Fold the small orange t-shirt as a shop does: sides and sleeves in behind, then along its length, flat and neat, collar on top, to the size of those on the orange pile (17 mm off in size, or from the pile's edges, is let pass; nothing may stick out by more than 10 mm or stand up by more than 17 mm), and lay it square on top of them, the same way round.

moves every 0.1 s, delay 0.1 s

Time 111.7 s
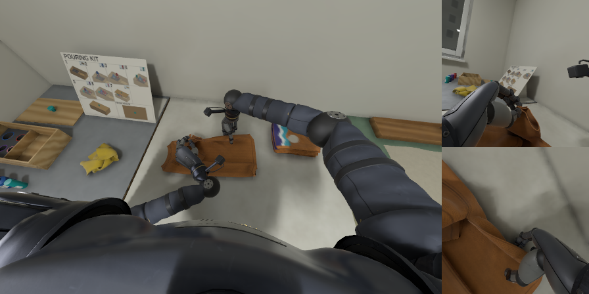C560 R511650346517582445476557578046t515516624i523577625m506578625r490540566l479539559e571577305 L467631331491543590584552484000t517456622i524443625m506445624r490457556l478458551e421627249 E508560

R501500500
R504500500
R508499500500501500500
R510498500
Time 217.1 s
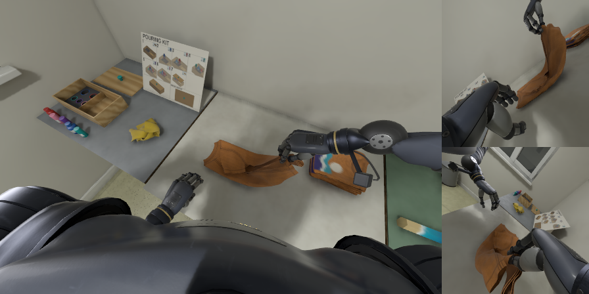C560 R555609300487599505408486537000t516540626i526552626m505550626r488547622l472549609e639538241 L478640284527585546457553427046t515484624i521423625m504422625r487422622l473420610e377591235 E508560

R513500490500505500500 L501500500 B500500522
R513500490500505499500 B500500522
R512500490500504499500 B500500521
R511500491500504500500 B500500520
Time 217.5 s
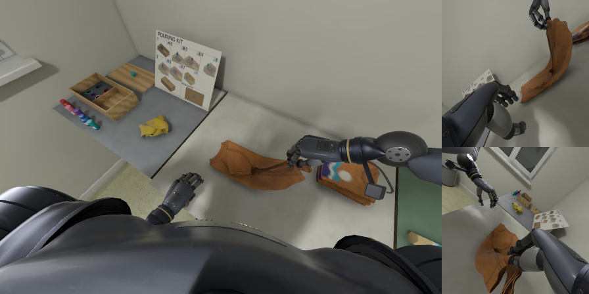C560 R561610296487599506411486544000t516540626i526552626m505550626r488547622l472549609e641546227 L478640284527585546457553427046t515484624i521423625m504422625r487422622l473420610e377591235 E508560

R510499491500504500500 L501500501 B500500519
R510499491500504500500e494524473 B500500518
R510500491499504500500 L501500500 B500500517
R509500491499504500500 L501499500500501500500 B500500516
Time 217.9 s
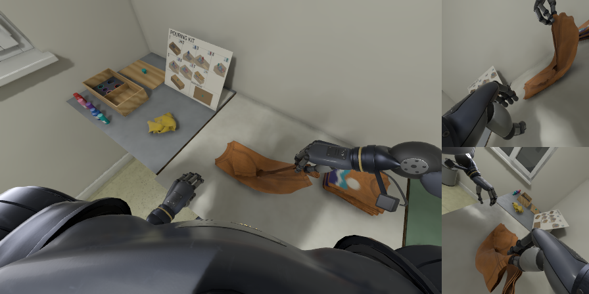C560 R566609291488599507415486551000t516540626i526552626m505550626r488547622l472549609e639558213 L479640284527585546457553427046t515484624i521423625m504422625r487422622l473420610e377592234 E508560

R508500492500503500500 B500500515
R507500492500503500500 L501500501 B500500514
R507500492500503500500 B500500512
R507500493500503500500e491514484 L501500500500501500500 B500500511
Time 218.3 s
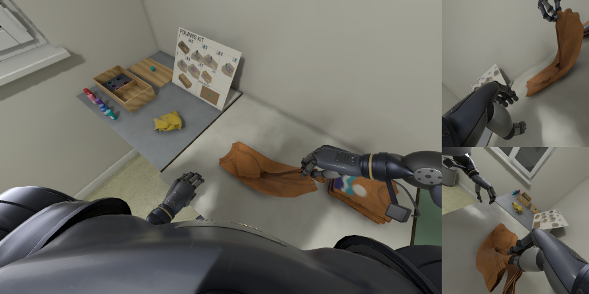C560 R570609288488599508418486555000t516541626i526552626m505550626r488547622l472549609e635565203 L479640284527585546457553427046t515484624i521423625m504422625r487422622l473420610e377592234 E508560

R506500494e492514486 L502500500 B500500509
R505500495500502499500e493509489 B500500508
R504500495 L501500500 B500500506
R503500496500502500500 L501500500500501500500 B500500505
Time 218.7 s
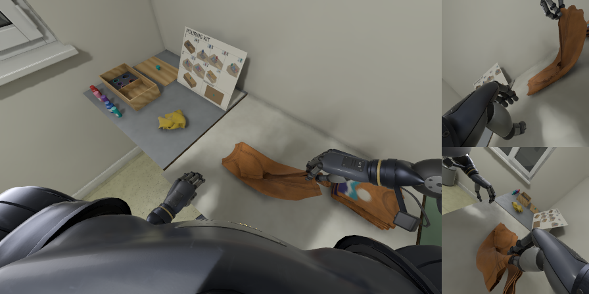C560 R572609285489599508419486557000t516540626i526552626m505550626r488547622l472549609e632569198 L480640284528585545456553428046t515484624i521423625m504422625r487422622l473420610e377592235 E508560

R503500497 L502500501 B500500503
R503500497 L502500501
R502500498499501500500 L502500501500501500500
R501500499
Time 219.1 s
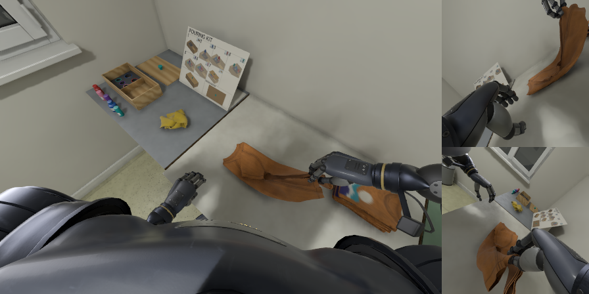C560 R574609284489599508421486559000t516540626i526552626m505550626r488547622l472549609e630571195 L481640284528585545455553428046t515484624i521423625m504422625r487422622l473420610e378593236 E508560

R501500499
L500500500
hold
hold
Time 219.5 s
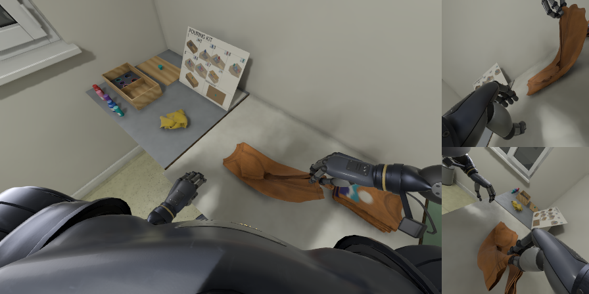C560 R574609283489599508421486560000t516540626i526552626m505550626r488547622l472549609e630571194 L481640284528585545455553428046t515484624i521423625m504422625r487422622l473420610e378593236 E508560

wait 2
E487500
E461500
E428500
E403500
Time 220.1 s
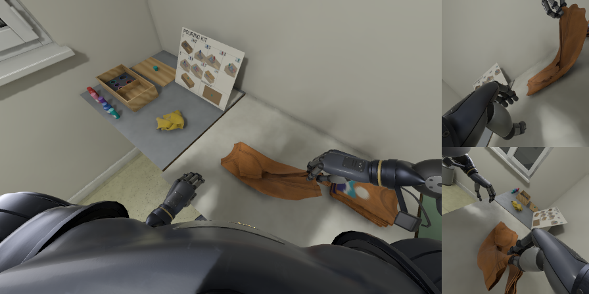C560 R571610287488599507418486555000t516540626i526552626m505550626r488547622l472549609e632571202 L478640283526585546459553426046t515484624i521423625m504422625r487422622l473420610e378593229 E505560

E396500
E410500
E441500
hold
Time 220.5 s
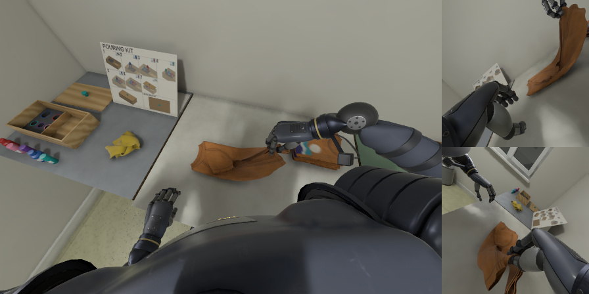C560 R542610310486599502402486517000t516540626i526552626m505550626r488547622l472549609e633571257 L459640269505585553492553416046t515484624i521423625m504422625r487422622l473420610e389593178 E481560

hold
hold
hold
hold
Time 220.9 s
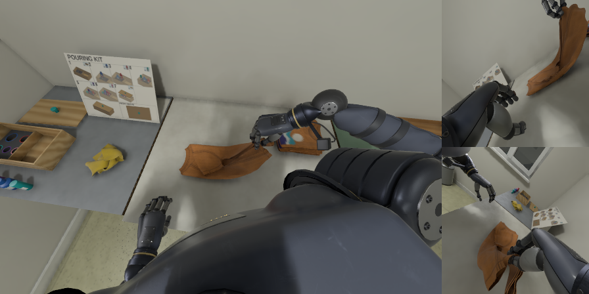C560 R534610314486599500401486507000t516540626i526552626m505550626r488547622l472549609e629571270 L455640264499585553501553415046t515484624i521423625m504422625r487422622l473420610e395593167 E475560

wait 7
Re503489502
Re505478505
Re505475506
Re504476506
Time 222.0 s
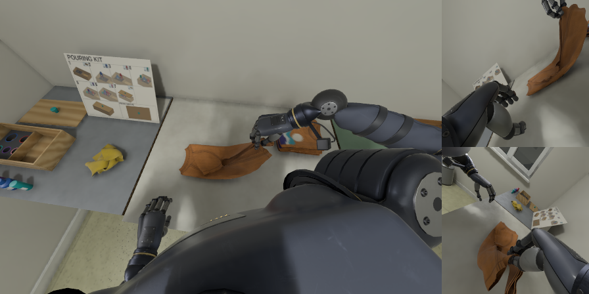C560 R534610314486599500401486507000t516540626i526552626m505550626r488547622l472549609e630566271 L455640264499585553501553415046t515484624i521423625m504422625r487422622l473420610e395593167 E475560

Re503477506
Re502481505
Re501482505
Re500482506
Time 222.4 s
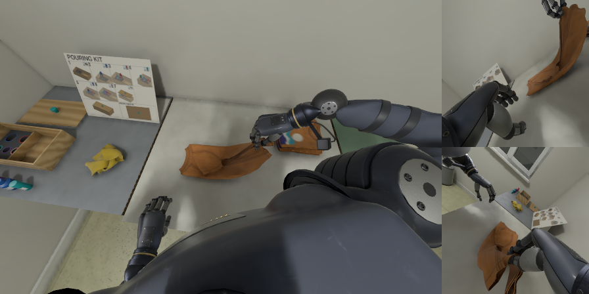C560 R534609314486599500401486507000t516540626i526552626m505550626r488547622l472549609e631556274 L455640264499585553501553415046t515484624i521423625m504422625r487422622l473420610e395593167 E475560

Re500485505
Re500486505
Re499485504 Le499499500
Re499484504
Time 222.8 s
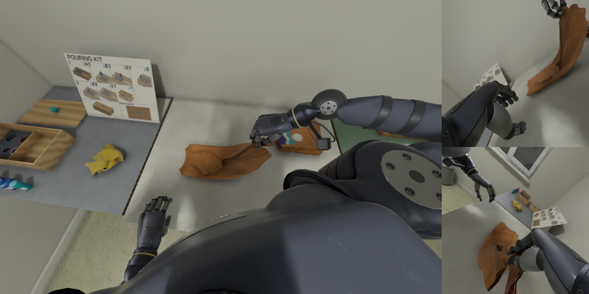C560 R534610314486599500401486507000t516540626i526552626m505550626r488547622l472549609e631547277 L455640264499585553501553415046t515484624i521423625m504422625r487422622l473420610e395593167 E475560

Re499485504
Re498485505
Re499486504
Re498488504
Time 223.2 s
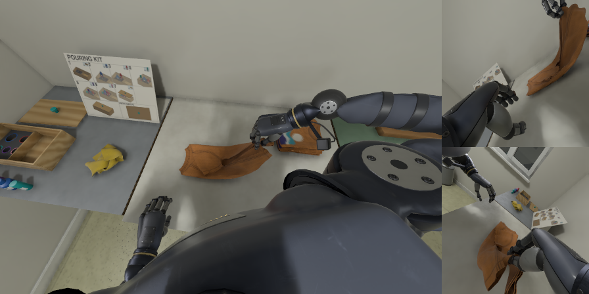C560 R534610314486599500401486507000t516540626i526552626m505550626r488547622l472549609e631542278 L455640264499585553501553415046t515484624i521423625m504422625r487422622l473420610e395593167 E475560

Re498488504
Re497486505
Re497485505
Re496486505
